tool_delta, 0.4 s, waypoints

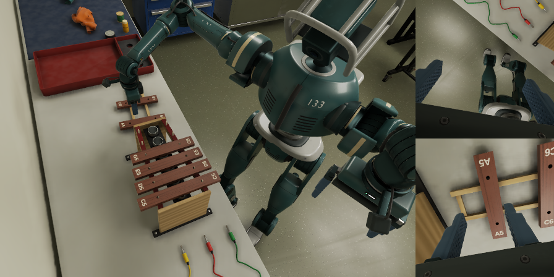R -217 887 797, 0 100 1, -35 -1 94, 52. L 321 506 218, 0 100 0, -76 0 65, 110. Base. Camera 1029, 8 80 59, 100 -10 0

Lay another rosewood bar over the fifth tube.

R497512583500500501500 L500500500 B500500500
